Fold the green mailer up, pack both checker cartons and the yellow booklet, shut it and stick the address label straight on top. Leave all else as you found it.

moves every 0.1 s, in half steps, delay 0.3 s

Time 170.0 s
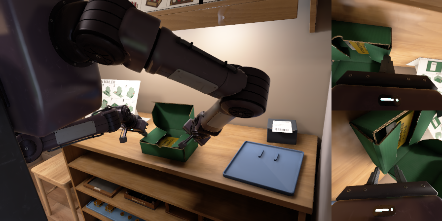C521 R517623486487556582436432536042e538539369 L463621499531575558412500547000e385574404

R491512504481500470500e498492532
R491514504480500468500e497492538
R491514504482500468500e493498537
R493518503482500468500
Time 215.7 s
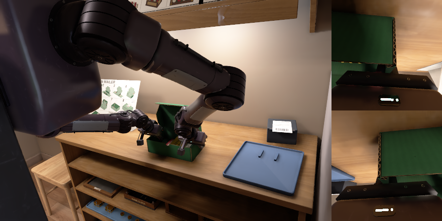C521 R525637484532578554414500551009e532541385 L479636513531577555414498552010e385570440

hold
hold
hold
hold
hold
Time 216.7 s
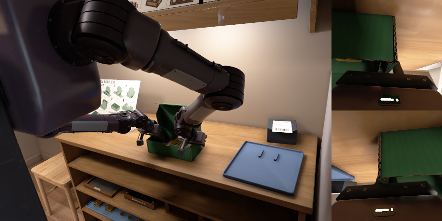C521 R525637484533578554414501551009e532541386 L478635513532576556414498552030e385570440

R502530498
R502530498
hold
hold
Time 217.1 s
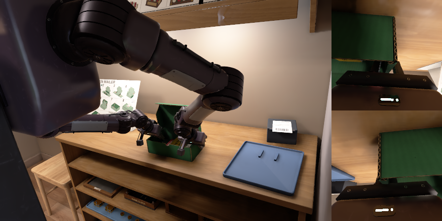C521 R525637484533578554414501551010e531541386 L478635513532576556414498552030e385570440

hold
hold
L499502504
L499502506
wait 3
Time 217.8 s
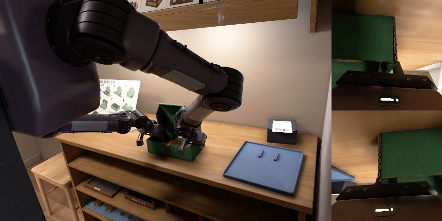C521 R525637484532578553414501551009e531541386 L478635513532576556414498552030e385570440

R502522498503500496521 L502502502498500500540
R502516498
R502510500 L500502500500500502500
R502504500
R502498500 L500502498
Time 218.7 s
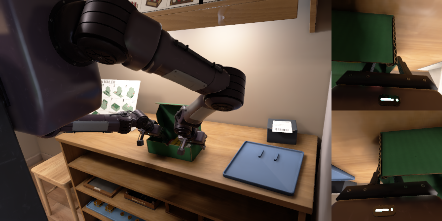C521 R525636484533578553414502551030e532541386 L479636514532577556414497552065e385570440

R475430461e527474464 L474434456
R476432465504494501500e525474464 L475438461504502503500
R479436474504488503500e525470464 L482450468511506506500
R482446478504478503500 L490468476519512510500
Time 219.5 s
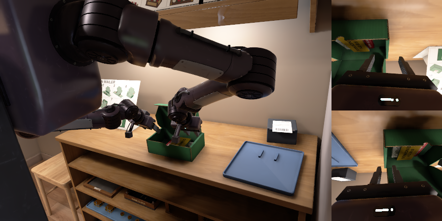C521 R518612472525576561408499539030e543530371 L472616501532572561419487557070e370569441

R482452488504464503500 L495486483526520515500e501480537
R483454493506464503500 L495486483526520515500
R482458499506464501500 L495488485528520515500
R480460508504464501500 L495488483528520515500
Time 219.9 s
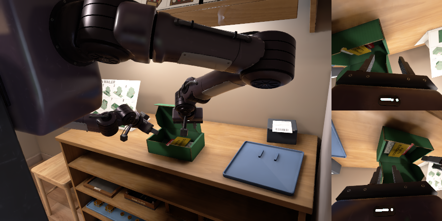C521 R514601469506574567401497512030e547522361 L471613497534563570431466564070e367565450

R477460516504464503500 L497486483526520515500
R478460518504464503500e506480513 L500488488526520515500
R478462518504464503500 L505490493528520515500
R478462518504464503500 L511492496528520515500
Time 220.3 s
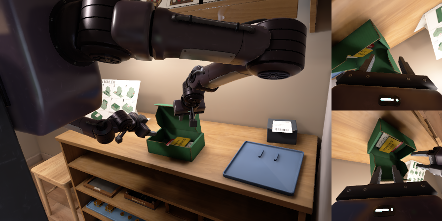C521 R510592470485571569401496484030e548516356 L470610493539552576447445565070e368562456

R478462518504464501500 L513492498526520515500
R478462518504464501500 L514494499526520515500
R478464520504464503500 L514492499526520515500
R482472529504466503500 L513494498526520515500e512490514
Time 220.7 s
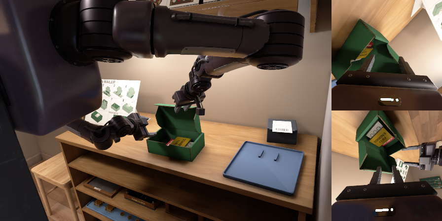C521 R506584474465569564410495457030e549513360 L473608492545541579465426558070e370560458

R486482540504470501500 L512494500528520515500e511488516
R493494550504472501500 L514494501528520515500
R495502558502474502500 L514492501526520515500
R498508565502476500500 L513492498526522515500
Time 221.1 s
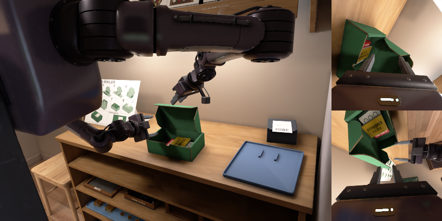C521 R503577480449567554425495434030e549511368 L476607492554531579483413546070e373559461

R498510565504476501500 L512492500526522515500
R499508559504478501500 L514494501526520515500
R499506549502482500500 L518496501524518513500
R499502528502490500500 L528502503519514510500
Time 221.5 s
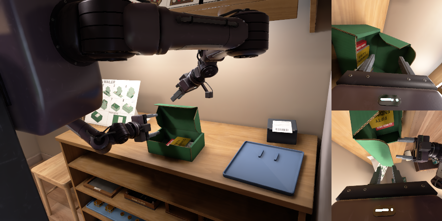C521 R502578494438565544440496420030e545511386 L480606492563522575500404528070e374556464

L539506509511508506500
R501498496 L550512514506504503500e545502496
L556518517e555504490
L554518518
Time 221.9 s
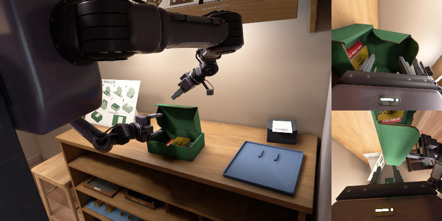C521 R502579503432563537449496414030e536510402 L485606494570516570511401511070e376555466

L545516519
L524510511
hold
hold
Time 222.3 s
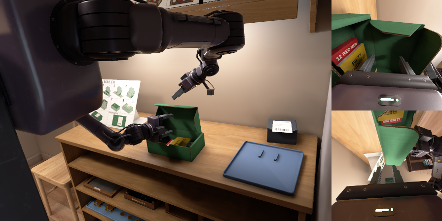C521 R503579503433563538449497414030e536510402 L498610498571515569512401510070e387556463

hold
hold
hold
R497498495 L498496498
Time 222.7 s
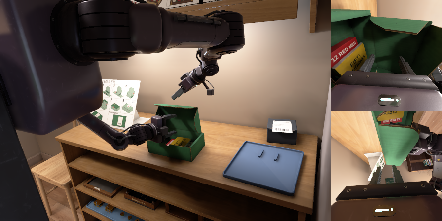C521 R503579503433563538449497414030e536510402 L500611499570516569512401510070e390556462

L497496495
hold
hold
hold
L498498500
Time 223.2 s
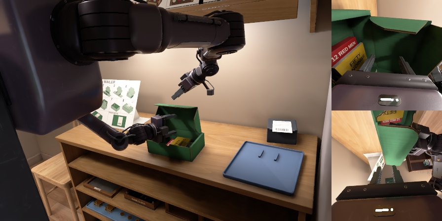C521 R503579503433563538449497414030e536510402 L500610498570516569512401510070e390556462

Re498486510
Re500474510
Re499472508
Re497476507
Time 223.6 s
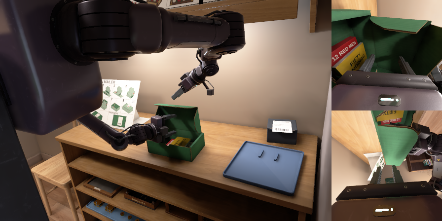C521 R503579503433563538449497414030e536510402 L500611498570516569512401510070e390556462

Re496476511
Re493478513
hold
hold
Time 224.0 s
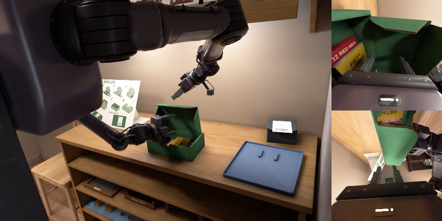C521 R503579502433563538449497414030e537504402 L500611498570516569512401510070e390557462

hold
R498500498500500500522 L502500502500500500478
L507504507
L508506510
R496500497 L507504507
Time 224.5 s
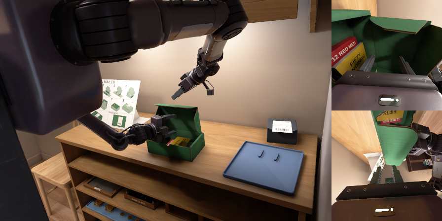C521 R503579502433563538449497414030e537500402 L500611498570516569512401510070e390556462

R495510495 L504504509
R492520490498500500500 L505504507
R490526490496500501500 L504502503
R492528490493500503500 L500500500
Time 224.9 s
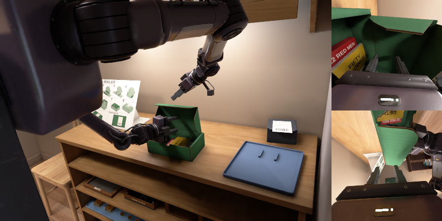C521 R503580502433563538449497414049e537501402 L502612500570516569512401510048e392557461

R494528491489500506500
R494528491484500509500
R495528493479500512500
R496528497479500512500
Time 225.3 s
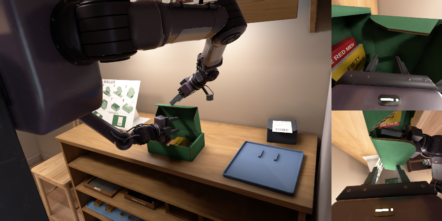C521 R501585501432564536449493414053e536504403 L503613502570516569512401510048e393557460

R498528500480500510500
R500524502482500509500
hold
hold
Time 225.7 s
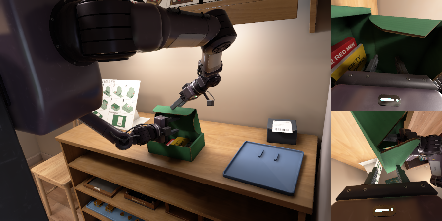C521 R501591500426562527451477416053e530510409 L503613501570516569512401510048e393557460

hold
R497504495505500497480 L500498500500500500461
R495506493509500494500
R497508493512502490500
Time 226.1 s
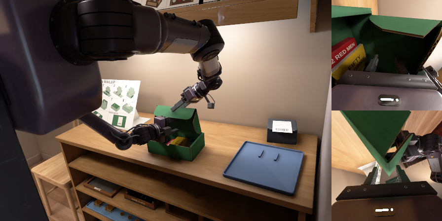C521 R501594500423560521452468418053e525514414 L503613501570516569512401510048e393557460

R499504496512502492500
R499502496509500496500
hold
hold
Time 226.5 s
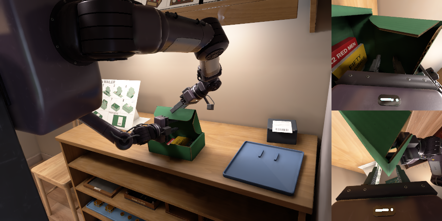C521 R501595500425561524451472417053e528513411 L503613502570516569512401510035e393557460

R500502500
hold
hold
R500502500501500496510 L484494487
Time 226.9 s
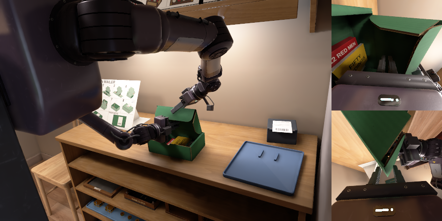C521 R500595499426561527451477416036e530512409 L503613502570516569512401510007e393557460

L471488472
L455486459
R498504498 L442486450500502500500e457496514
R495508493509502494500 L430486450e450494515
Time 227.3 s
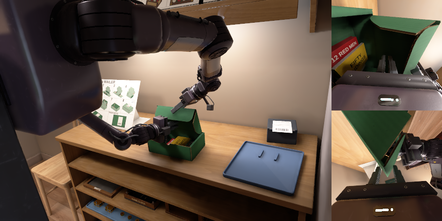C521 R500595499426562527451477416036e529512410 L501612500570516569512401510007e392557461

R492512486518502489491 L424488459e447496510
R489514482525502484500e531488465 L416492470e443494510
R488516477530502479500 L414496484e441490509
R486520477532500480500 L424498492e450488507
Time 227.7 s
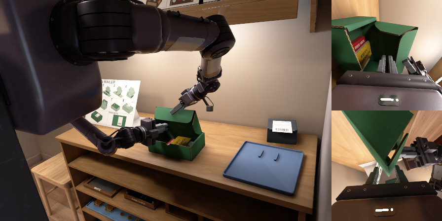C521 R500597498428562530450482415047e531512408 L487609489571517568513401511007e382556464

R486524475532500480497 L444498496
R486526477532500480500 L472500497
R488528477532500480500 L492500499
R488530477532500482490
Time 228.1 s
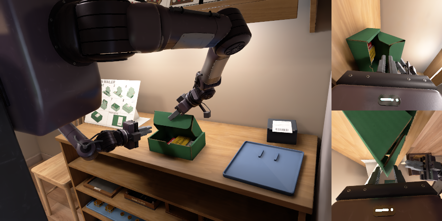C521 R497600494436563544449508415037e538509399 L470608486571516568513401510007e369554466

R488532477530502481490e508538467
R490532480530502479503
R491532482532500480500
R491534484532500482500
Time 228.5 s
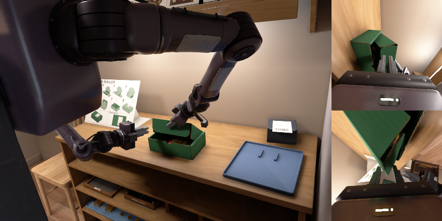C521 R494606489445559559452535420032e542512392 L468609486571516568513401510007e366554466

R493534484530500481500e490554480
R496530489526500482500
R498522491521502488500
R499512494512502492500
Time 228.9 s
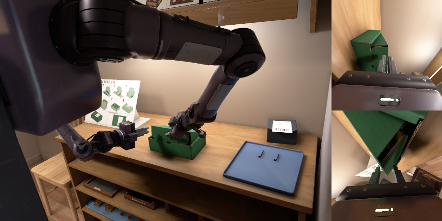C521 R492614486454551572459560431037e542521387 L468609486571516568513401510007e366554466

R499504496505500497500
hold
hold
R500498498491502504509 L492498509491500502500
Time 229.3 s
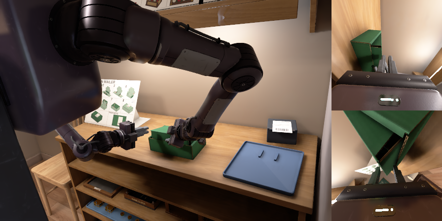C521 R491618484458545579464571440037e540529384 L468609486571516568513401510007e367554466

R498498498482502509500 L484498519482500507500
R498496498477502514500 L476496528475500512500
R497496495472500517500 L474496532469500514500
R497498495470500517500 L473496534467500514500
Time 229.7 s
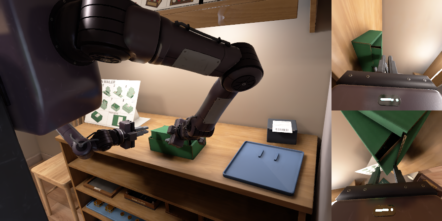C521 R491618484457547577461567437037e540528384 L467608487571520568514402515007e365552467

R497498495470502519500 L474494532469500514500
R497498495470500519500 L474494532469500514500
R496498497470500517500 L472494529467500514500e460440517
R496500497470500517500e490492531 L471490525466500516500
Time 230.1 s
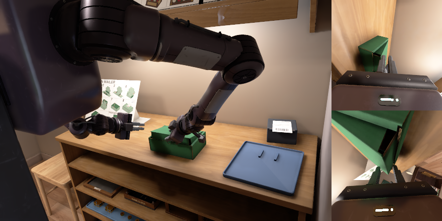C521 R491618484451556566453547425036e541525385 L462608495567542561524410536007e354541473

R498500498470500519500 L470486519466500516500
R499506496472500517500 L470482507467500514500
R499510496477500514500 L468478496466500516500
R496514497484500511500 L468472488466500516500
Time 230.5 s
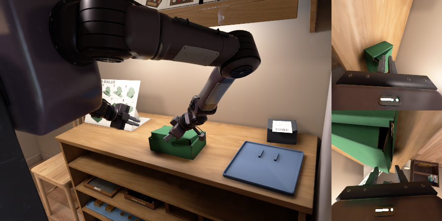C521 R491617484442562553448522417046e540522389 L456606501561563548533425557007e345528476

R498518498489500506500 L467468480466500516500
R499522496493498503500 L466468477466500516500
R499520496496500501500 L468466478466500516500
R498512498498500502500 L468466478464500516500
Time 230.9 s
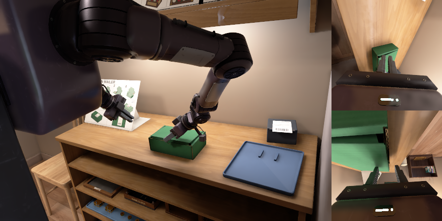C521 R490620483436564543447503415046e538523394 L449601501553579531540445574007e340519477

R501506496 L470468478467500514500
R501488494 L473474481471500513500
R501466496 L481478484478500510500
R504446501500502498500 L492486488487500506500
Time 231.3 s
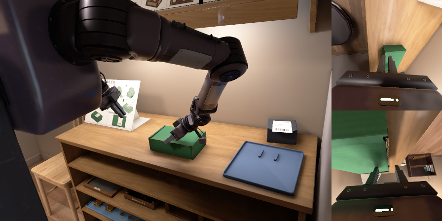C521 R490623483434563541447501415046e536525396 L441593496543590509544470585007e339514478

R509444496503502494500e521460488
R525454488508504487500e524456480
R542464481512506480500e527464464
R551470479515508474500e525468454
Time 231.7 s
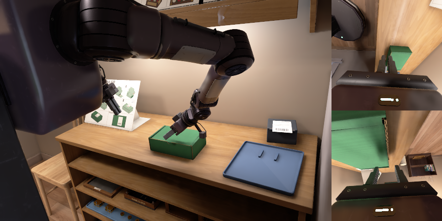C521 R490617483435564541447500415046e538521393 L437589495537593498545484588007e340511479

R555474480517510473500e523470455
R557474480515510472500 Le506500503
R555474478516508470500
R555472480518508471500
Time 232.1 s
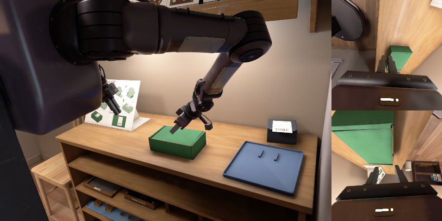C521 R500607480450569551444519420046e545512385 L437589494537593497545485588007e340511479

R555476478515510472500
R557474480515510472500 L498498498
R555476480517510473500e506504448
R546480482515508476500e503512452
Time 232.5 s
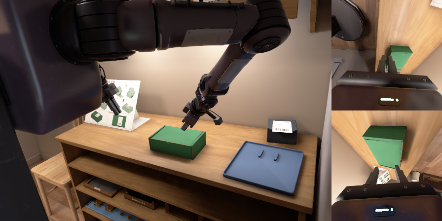C521 R513602475469571563445541427046e549506374 L437589494537593497545485588007e340511479

R535484486510506481500
R518488493506504489500
R505496497
hold
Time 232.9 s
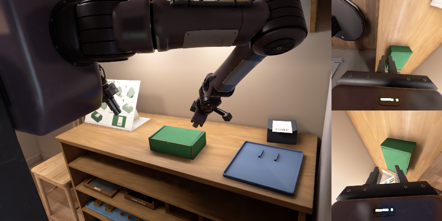C521 R524597471488568572450558436046e550506362 L437589494537593497545485588007e340511479

hold
hold
hold
hold
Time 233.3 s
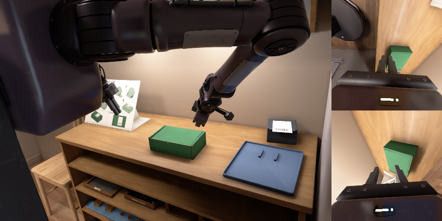C521 R526597471491567574451561438046e550506359 L437589494537593497545485588007e340511479

L499500496
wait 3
R526496503505502493484
R555492508511504484500
R581492511515506476500
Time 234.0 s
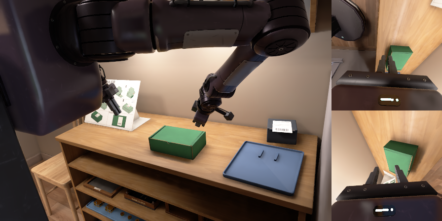C521 R526596471491567574451561438046e550506359 L437589494537593497545485588007e340511479

R597490514517506473500
R603490515520508471500e499510506
R603490515520508469500e499508516
R603490515518508469500
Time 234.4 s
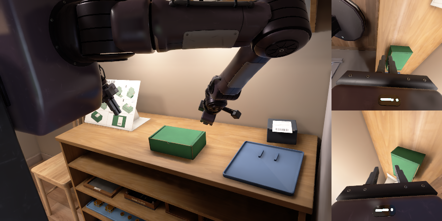C521 R537595473500562578457570444039e550507358 L437589494537593497545485588007e340511479

R603490515518508471500
R601490515520508471500
R599490515520508471500
R583490512517506475500
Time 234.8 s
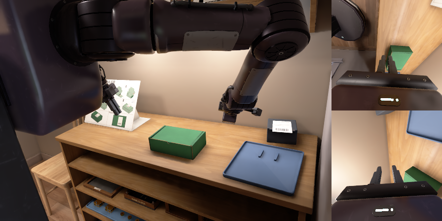C521 R561594477517549586472586457030e550509360 L438589494537593497545485588007e340511479

R561492510512504480500
R532494504506504489500
hold
hold
